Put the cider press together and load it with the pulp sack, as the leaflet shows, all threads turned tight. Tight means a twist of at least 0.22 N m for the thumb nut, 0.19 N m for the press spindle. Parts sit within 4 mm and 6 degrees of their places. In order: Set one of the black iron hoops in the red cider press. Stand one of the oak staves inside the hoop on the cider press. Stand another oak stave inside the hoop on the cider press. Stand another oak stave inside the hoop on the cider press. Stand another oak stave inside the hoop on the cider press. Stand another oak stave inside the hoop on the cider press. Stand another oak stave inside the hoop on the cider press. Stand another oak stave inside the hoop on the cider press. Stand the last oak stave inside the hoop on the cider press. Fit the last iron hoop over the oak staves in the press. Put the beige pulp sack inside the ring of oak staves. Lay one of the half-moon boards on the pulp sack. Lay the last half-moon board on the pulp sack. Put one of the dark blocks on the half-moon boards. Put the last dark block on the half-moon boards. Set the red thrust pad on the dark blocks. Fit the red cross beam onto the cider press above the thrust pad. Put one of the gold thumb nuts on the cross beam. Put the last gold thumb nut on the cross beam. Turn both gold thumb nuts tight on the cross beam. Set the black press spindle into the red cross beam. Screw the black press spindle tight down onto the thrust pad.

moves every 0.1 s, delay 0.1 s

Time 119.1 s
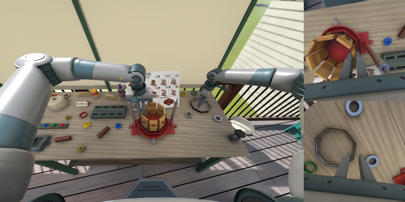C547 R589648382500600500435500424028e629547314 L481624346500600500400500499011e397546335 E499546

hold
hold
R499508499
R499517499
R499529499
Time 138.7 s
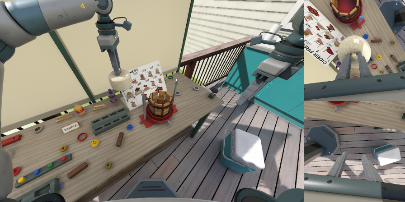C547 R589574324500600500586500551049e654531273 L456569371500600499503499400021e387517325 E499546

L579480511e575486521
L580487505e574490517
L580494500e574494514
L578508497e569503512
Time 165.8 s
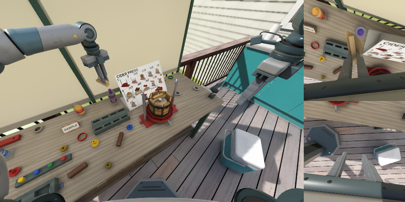C547 R589574324500600500586500551049e654531274 L422595387500600500554500584013e373527319 E499546

L577471484500569499500
L577471483500568499500
L577473483500566499500
L578476482500562500500
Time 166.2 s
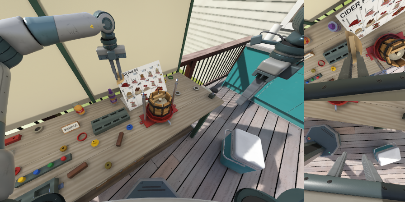C547 R589574324500600500586500551049e654531274 L450584382500600500599500513013e386522326 E499546

L579481481500555500500
L580486479500549500500
L580491477500542499500
L579495476500537499500
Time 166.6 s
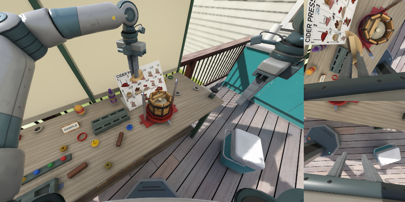C547 R589574324500600500586500551049e653531274 L476578376499600500587501451013e403520333 E499546

L576503476500531499500
L571515478500527499500e558506511
L556534482500521500500e546516510
L535555489500513500500
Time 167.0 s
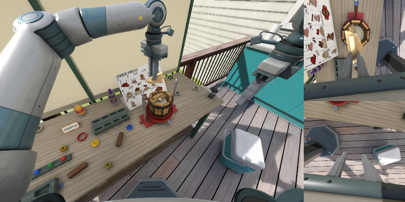C547 R589574324500600500586500551049e653531274 L501578369500600500562500422013e422520337 E499546

L515567494
L504569498
L499558498
L499542498
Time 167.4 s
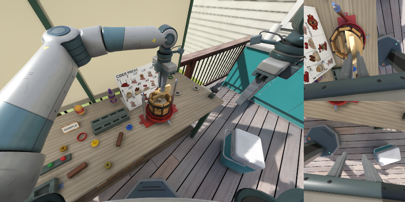C547 R589574324499600500586500551049e653531274 L510597366499600500553500415013e429530340 E499546

L499526498
hold
hold
hold
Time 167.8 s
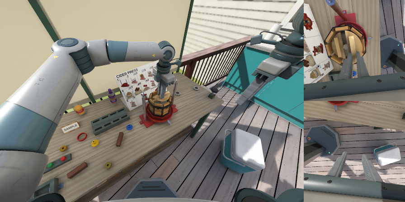C547 R589574324499600500586500551049e653531274 L510609366500600500553500415013e429536341 E499546

hold
L499499499
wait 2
L498503498
L498508498
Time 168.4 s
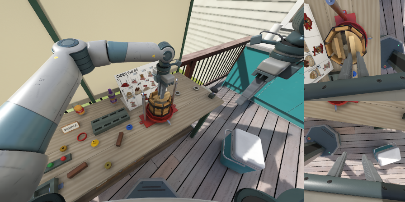C547 R589574324499600500586500551049e653531274 L510609366500600500553500415013e429536341 E499546

L497514498
L498518498
L499521498
L499522498
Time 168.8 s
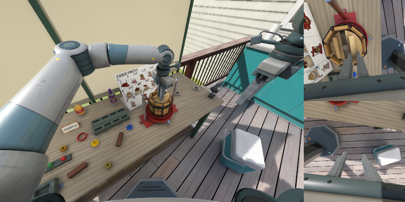C547 R589574324499600500586500551049e653531274 L509613366499600500553500415013e428539342 E499546

L499522499
L499521499
L499518499501500499500
L499513499
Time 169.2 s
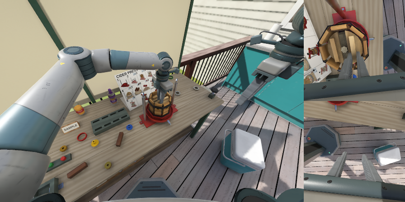C547 R589574324499600500586500551049e653531274 L509621366499600500553500415013e428543342 E499546

L499507499
hold
hold
hold
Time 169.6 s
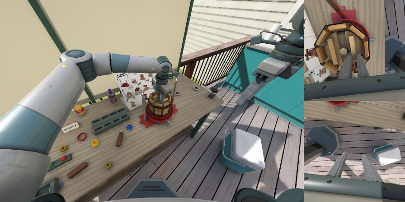C547 R589574324499600500586500551049e653531274 L509624366500600501553500415013e428545342 E499546

L499500498500500500510
L499499499500500500506
hold
L499499499
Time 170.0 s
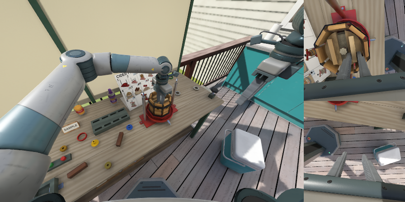C547 R589574324499600500586500551049e653531274 L509624366500600501553501415019e428545342 E499546

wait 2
L499493499
L499483499
L499465499
L497445498
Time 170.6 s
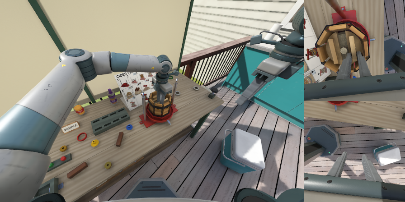C547 R589574324499600500586500551049e653531274 L509622366500600501553500415019e428544342 E499546

L492429495
L483422489500501500500
L470426481499501500504
L456435474499502500500
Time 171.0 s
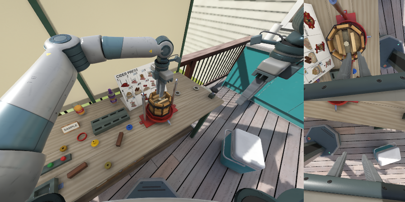C547 R589574324499600500586500551049e653531274 L507600364500600501552501415019e425533341 E499546

L443450467499502500506e445470482
L434465461
L428478458500502500503
L425488456499502501500
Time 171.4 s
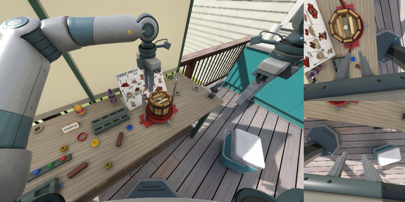C547 R589574324499600500586501551049e653531274 L489584354501600501551501414029e409522335 E499546

L423494455499503501500
L423496455499503501500
L423497455499503500505e427505457
L423497454
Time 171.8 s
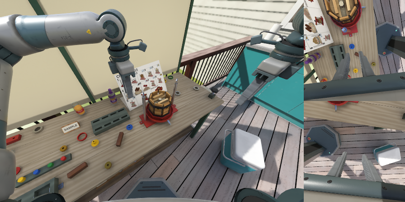C547 R589574324499600500586501551049e654531274 L466582341500600501548501412035e385522326 E499546

L423497454499502500503
L424497454499502501500
L424497455499503501503
L424497455e439517429
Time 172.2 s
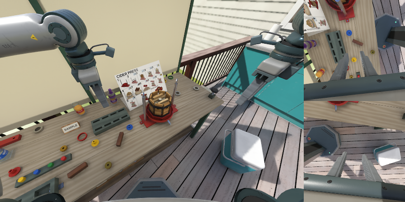C547 R589574324499600500586501551049e654531274 L444581329501600501546501411037e362524309 E499546

L424497455499503501503e442520423
L423497454e447523417
L427497456499502501500e455526418
L432498459499502501500
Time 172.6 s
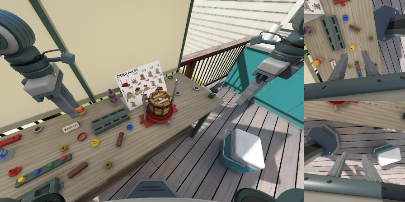C547 R589574324499600500586500551049e654531274 L417580313501600501543501410043e342530285 E499546

L444498466499502501503
L459499475
L474499484
hold
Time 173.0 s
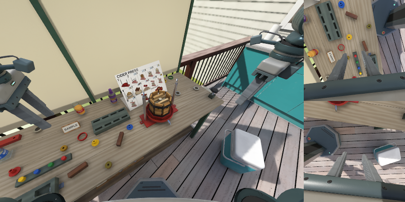C547 R589574325500600500586500551049e654531275 L400579304501600501541501409046e332538262 E499546

hold
hold
hold
hold
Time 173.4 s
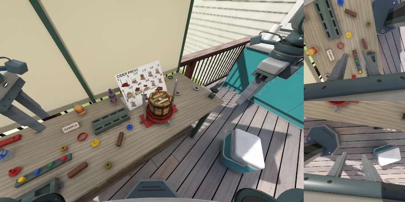C547 R589574324500600500586500551049e654531274 L398579302500600500541500409046e331540258 E499546

B501498505
B503492518
B505483535
B508476551
B510471561
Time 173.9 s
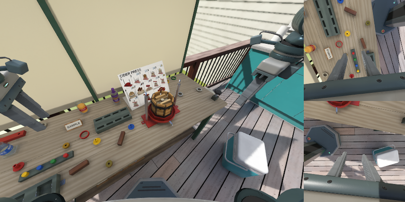C547 R589574325500600500586500551049e655531278 L398579302500600500541500409046e333540256 E499546

B511470563
B510472558
B508479547
B505487531
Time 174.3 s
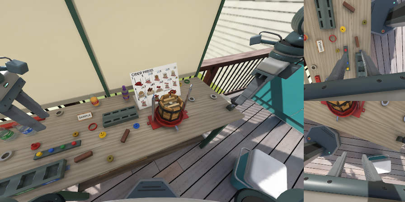C547 R589574325499600500586501551049e653531275 L398579302500600500541500409046e331540258 E499546

hold
hold
hold
hold
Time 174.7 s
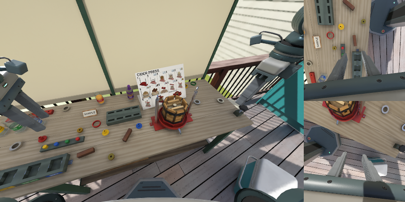C547 R589574324500600500586500551049e653531274 L398579302500600500541500409046e331540258 E499546

hold
hold
hold
hold
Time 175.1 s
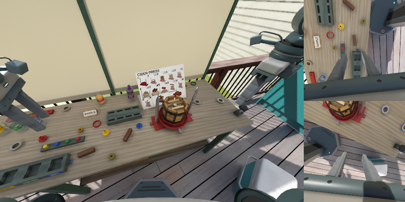C547 R589574325500600500586500551049e654531274 L398579302500600500541500409046e331540258 E499546

hold
L499509500
L498520503
L496540507
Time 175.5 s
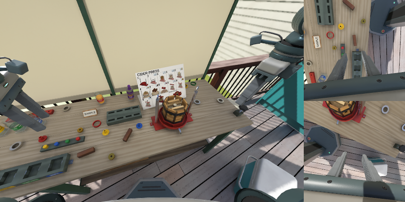C547 R589574324500600500586500551049e654531274 L398579302500600500541500409046e331540258 E499546

L494557510
L493571511
L494578509
L496580505
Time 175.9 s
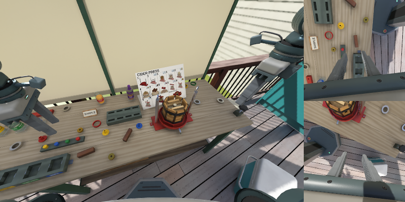C547 R589574324500600500586500551049e654531274 L396595305500600500541500409046e330545256 E499546

L499581500
L502581495
L504580491
L506574488e500514505
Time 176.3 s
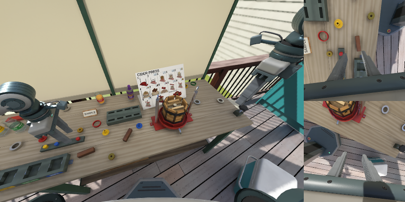C547 R589574324500600500586500551049e654531274 L396618307500600499541500409046e330552254 E499546

L507564486e502512508
L506548488
L505533491
L503518495
